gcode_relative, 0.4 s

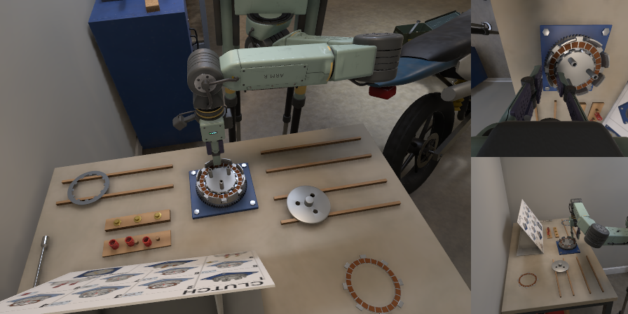R 579 -132 90, 0 0 -100, 98 22 0, 26. Base. Camera 1059 -29 661, -63 -7 -77, -7 100 -4

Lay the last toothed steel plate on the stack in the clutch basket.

G91 G1 X12.9 Y-70.8 Z14.1 A-0.1 B-0.1 C-18.7 S25.7
